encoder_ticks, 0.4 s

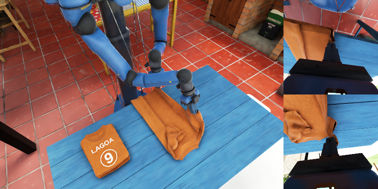R joints -37 28 89 -11 -93 27, 576 107 907, 43 9 -90, -14 99 3, 2. L joints -42 -23 140 -7 -106 40, 271 79 846, 21 -4 -98, -1 100 -4, 2. Torso joints 638. Base. Camera 863 -331 1676, -56 27 -79, 51 86 -7
1625,2362,3062,1923,992,2354,2,1571,1787,3639,1969,841,2505,2,638,0,0,2048

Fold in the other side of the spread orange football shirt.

1687,2314,3149,1957,970,2389,0,1496,1820,3618,1930,821,2567,0,638,0,0,2048
